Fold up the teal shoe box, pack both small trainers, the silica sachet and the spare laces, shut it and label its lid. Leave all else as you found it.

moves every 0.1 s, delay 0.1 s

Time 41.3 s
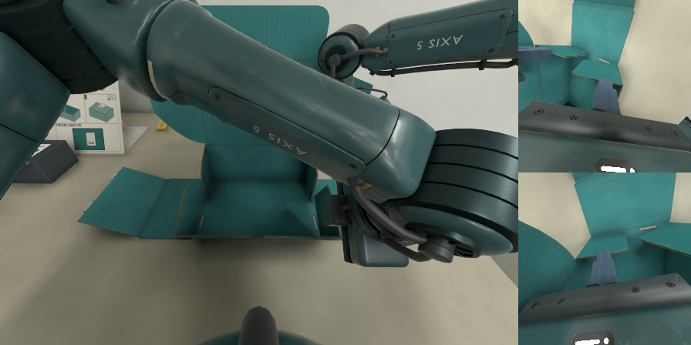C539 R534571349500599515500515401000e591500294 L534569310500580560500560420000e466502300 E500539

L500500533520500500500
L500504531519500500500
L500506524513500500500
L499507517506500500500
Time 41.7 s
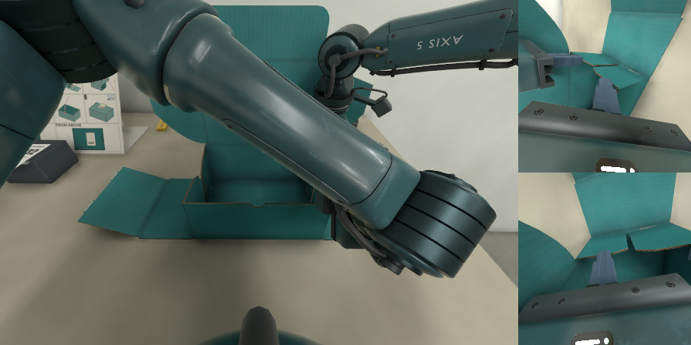C539 R534571349500599515500515401000e591500294 L534567323501559581500581441000e469500297 E500539

L499507511
L499507507
L499507505499499501500
hold
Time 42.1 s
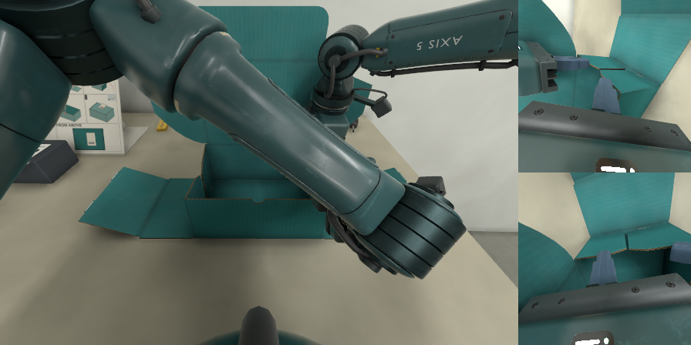C539 R534571350500599515500515401000e591500295 L534568327501554584500584446000e470500298 E500539

R500505499498500500540
R501505494494500500540
R501505487490500500540
R501504486490500500540
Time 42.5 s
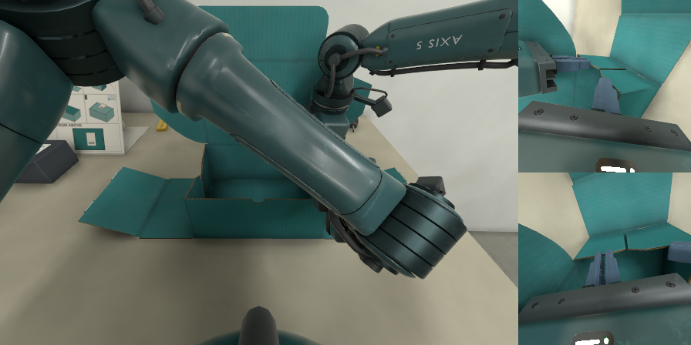C539 R534571349500599512500512401010e591501295 L534568327501554584500584446000e471500297 E500539

R501503489491500500539
R501503491
R502503492497500500500
R502503495
